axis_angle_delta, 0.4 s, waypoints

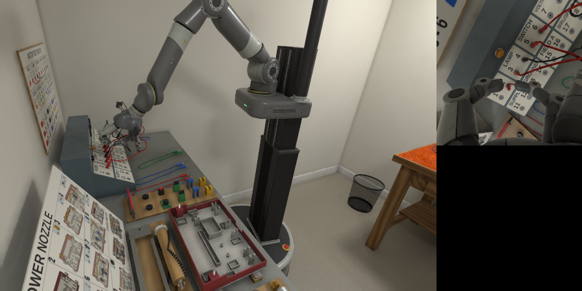R 744 94 183, 61 -15 -78, -67 -62 -41, 19, tips 0 -22 158, 30 126 155, 0 20 160, -30 123 159. Base. Camera 566 1036 609, -26 -87 -43, -96 26 6

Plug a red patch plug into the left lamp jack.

position: -0.1 1.1 5.7; rotation: 1.00 0.09 0.03 6.9; thumb: 0.0 -0.1 0.1; index: 0.0 0.0 0.0; middle: 0.0 0.0 0.0; ring: 0.0 0.2 -0.1
base: 0.0 0.0 0.0
